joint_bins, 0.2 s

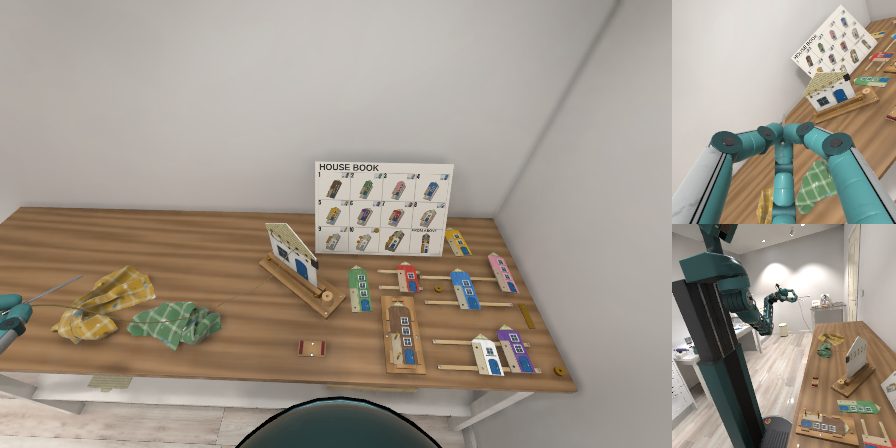R joints -97 44 93 -116 -84 -162, 256 391 443, 88 -39 -26, -38 -25 -89, 0, tips 0 -9 153, 6 4 152, -7 4 151. Torso joints 680. Base. Camera 110 2 755, 69 2 -72, 2 -100 0

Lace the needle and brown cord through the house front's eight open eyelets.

141 101 145 130 130 134 0 128 128 128 128 128 128 128 128 128 128 128 128 128
